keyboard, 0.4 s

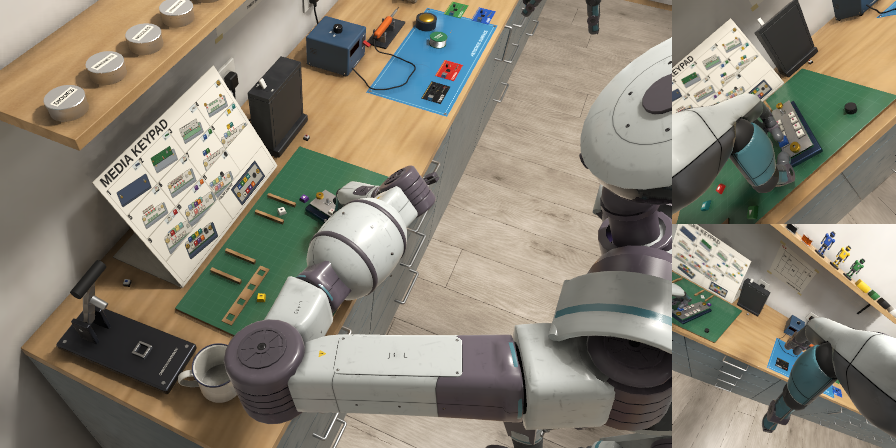R 486 691 1161, 0 100 0, -86 0 51, 119, tips 21 -14 152, 30 130 154, 6 130 155. L 55 1046 872, -5 100 4, 77 6 -63, 10, tips 24 -36 133, 26 -79 133, 9 -54 92. Camera 1097, 1 77 64, 100 -1 0

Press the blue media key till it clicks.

L> f5 index -1 -2 2
